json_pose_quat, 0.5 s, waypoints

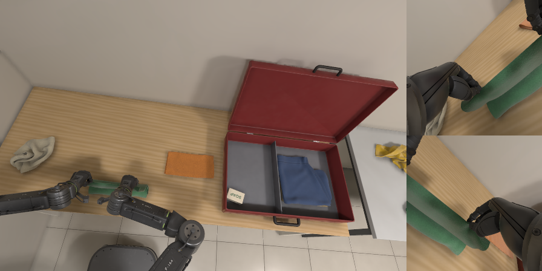R 490 -84 946, 4 0 -100, 100 4 4, 0, tips 12 39 101, 21 46 105, 3 48 105, -11 41 102, -23 42 92. L 489 92 946, 4 0 -100, -100 3 -4, 0, tips 12 -38 103, 18 -40 105, 3 -41 107, -11 -38 102, -23 -40 92. Base. Camera 272 -328 1965, 45 -7 -89, 7 -99 12
{"right": {"position": [0.490, -0.084, 0.946], "rotation": [0.015, 0.693, 0.720, 0.017], "gripper": 0.000, "thumb": [0.012, 0.039, 0.101], "index": [0.021, 0.046, 0.105], "middle": [0.003, 0.048, 0.105], "ring": [-0.011, 0.041, 0.102], "little": [-0.023, 0.042, 0.092]}, "left": {"position": [0.489, 0.092, 0.946], "rotation": [0.014, -0.696, 0.718, -0.016], "gripper": 0.000, "thumb": [0.012, -0.038, 0.103], "index": [0.018, -0.040, 0.105], "middle": [0.003, -0.041, 0.107], "ring": [-0.011, -0.038, 0.102], "little": [-0.023, -0.040, 0.092]}, "base": [0.000, 0.000, 0.000]}

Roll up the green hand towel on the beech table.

{"right": {"position": [0.499, -0.084, 0.942], "rotation": [0.011, 0.693, 0.720, 0.014], "thumb": [0.017, 0.061, 0.089], "index": [0.016, 0.029, 0.097], "middle": [0.004, 0.038, 0.101]}, "left": {"position": [0.498, 0.092, 0.941], "rotation": [0.011, -0.696, 0.718, -0.013], "thumb": [0.017, -0.064, 0.087], "index": [0.016, -0.024, 0.096], "middle": [0.004, -0.030, 0.100], "little": [-0.023, -0.041, 0.092]}, "base": [-0.005, 0.000, 0.001]}
